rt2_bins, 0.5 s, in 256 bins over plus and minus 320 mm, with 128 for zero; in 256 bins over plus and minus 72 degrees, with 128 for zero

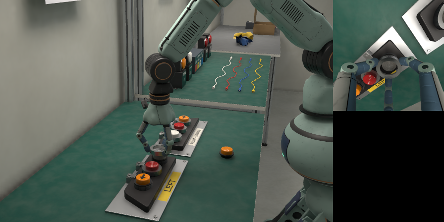R 451 240 872, 0 -2 -100, -95 -31 0, 51, tips 0 -33 146, 31 17 146, -28 16 146. Base. Camera 160 1222 1368, 25 -91 -34, -96 -27 1

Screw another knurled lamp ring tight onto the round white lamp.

0 128 128 121 128 128 128 189 128 128 128 128 128 128 128 128 128 128 128 128
